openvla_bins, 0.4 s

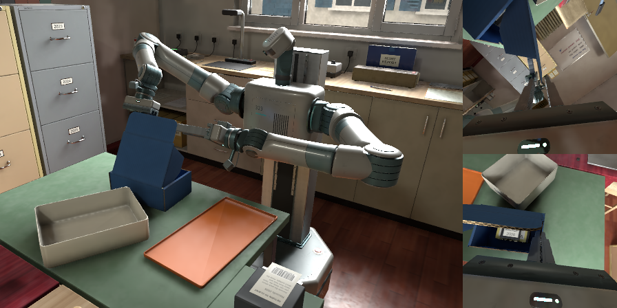R -363 -38 1313, -26 96 -7, -88 -20 43, 2. L -153 -79 1174, -88 -19 44, -41 -18 -90, 29. Base. Camera 1401, 3 -92 -40

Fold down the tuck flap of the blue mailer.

128 128 128 128 128 128 0 105 122 139 129 127 129 57 128 128 128
